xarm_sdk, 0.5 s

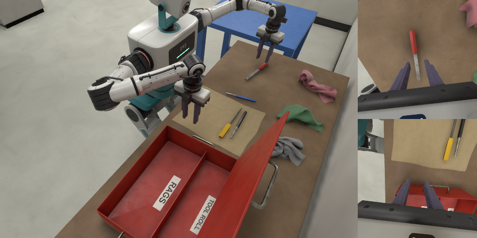R 363 -247 148, 0 0 -100, 100 2 0, 40. L 419 382 101, 0 0 -100, 99 -15 0, 44. Base. Camera 704 -803 904, -38 53 -76, 81 59 1
right.set_servo_cartesian([362.9, -246.7, 148.0, 179.9, 0.0, 91.1])
right.set_gripper_position(266)
left.set_servo_cartesian([418.8, 381.6, 101.5, 179.8, 0.2, 81.4])
left.set_gripper_position(289)
base.move(0.0, 0.0, 0.0)

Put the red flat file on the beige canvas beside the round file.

right.set_servo_cartesian([363.3, -246.7, 148.3, 180.0, 0.0, 91.1])
left.set_servo_cartesian([420.1, 418.6, 67.0, 179.8, -0.6, 80.9])
left.set_gripper_position(309)
base.move(-0.1, 0.0, 0.0)
